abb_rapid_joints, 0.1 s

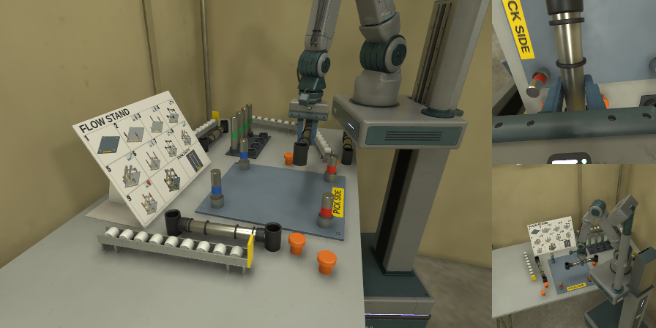R joints -31 27 5 141 -12 12 -26, 320 183 905, 1 0 -100, 96 -29 1, 27. Torso joints 590. Base. Camera 487 1030 1227, 2 -90 -43, -100 -2 0
MoveAbsJ [-30.9,26.9,4.9,140.9,-12.5,12.3,-25.8], vmax, fine, tool0;
g_MoveTo 27.4;
Set_torso [590.1];
Set_base [0.0,0.0,0.0];

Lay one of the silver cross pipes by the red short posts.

MoveAbsJ [-35.8,25.3,5.8,140.2,-10.7,14.5,-22.0], vmax, fine, tool0;
g_MoveTo 0.4;
Set_base [-0.1,0.0,0.0];
